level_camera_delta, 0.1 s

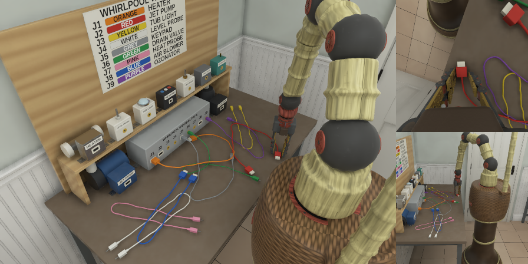R 366 910 960, 0 100 0, -97 0 24, 37. Base. Camera 1777, 0 64 77, 100 1 0

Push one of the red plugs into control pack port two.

R501509499501500500500
